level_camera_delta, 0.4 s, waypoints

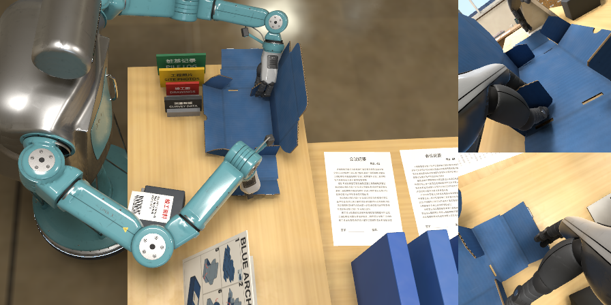R 122 1341 555, -18 74 65, 37 66 -66, 96, tips 15 -10 124, 21 104 125, 4 104 125. L 184 1436 858, -19 96 -20, -14 17 97, 0, tips 22 -41 123, 20 -54 126, 4 -48 122. Base. Camera 1453, 6 91 41, 100 -6 0

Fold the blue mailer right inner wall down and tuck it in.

R482544459502476489500t500500500i500500500m500500500 L499517502502500503500t496491497i500511496m500501501 B500500500
